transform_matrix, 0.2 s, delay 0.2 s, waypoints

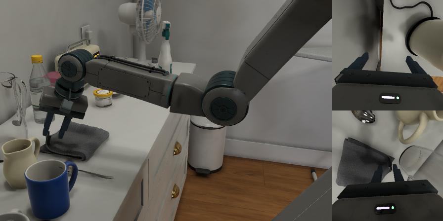R 726 -327 859, 41 0 -91, 79 50 35, 30. L 685 464 958, 0 0 -100, 0 -100 0, 110. Camera 274 368 1266, 19 -90 -40, -98 -22 3
right matrix: -0.455 0.792 0.407 0.726 0.867 0.499 -0.001 -0.327 -0.204 0.352 -0.913 0.859; gripper: 0.030
left matrix: 1.000 0.000 -0.002 0.685 0.000 -1.000 0.000 0.464 -0.002 0.000 -1.000 0.958; gripper: 0.110

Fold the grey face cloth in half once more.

right matrix: -0.457 0.789 0.412 0.704 0.865 0.501 0.001 -0.352 -0.206 0.357 -0.911 0.890
left matrix: 1.000 0.000 -0.001 0.685 0.000 -1.000 0.001 0.464 -0.001 -0.001 -1.000 0.958
